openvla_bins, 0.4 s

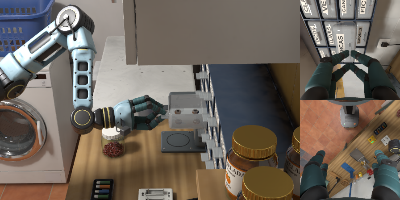R -418 -27 1056, 2 86 50, 72 -37 59, 112, tips 19 -66 131, 19 66 131, -19 66 131, -19 -66 131. L 29 32 1345, 98 -11 15, 2 87 50, 0, tips 18 7 130, 19 -7 131, -19 -5 130, -19 5 130. Camera 716, -2 -86 -50

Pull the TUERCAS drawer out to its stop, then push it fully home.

129 128 128 128 128 128 255 128 128 128 128 128 128 128 128 128 128 128 128 170 128 127 128 128 128 0 128 128 128 128 128 128 128 128 128 128 128 128
